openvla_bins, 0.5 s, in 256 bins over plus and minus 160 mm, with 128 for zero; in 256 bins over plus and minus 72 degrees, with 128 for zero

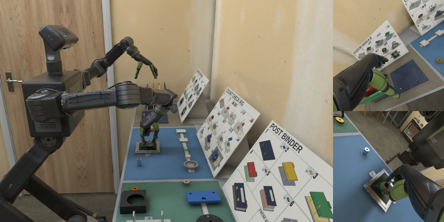R -81 138 1218, -1 95 32, -93 11 -36, 16, tips 15 25 124, 15 69 126, 6 43 74, -10 40 66, -21 39 59. L -124 -205 1561, 0 95 32, -100 2 -5, 96, tips 15 12 123, 21 -106 124, 4 -106 125, -13 -107 122, -28 -104 102. Base. Camera 565, 1 -95 -32

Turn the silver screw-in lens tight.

128 127 127 129 37 97 43 128 128 128 128 128 128 128 128 128 128 128 128 128 128 128 128 128 128 128 128 128 255 128 128 128 128 128 128 128 128 128 128 128 128 128 128 128 128 128 128
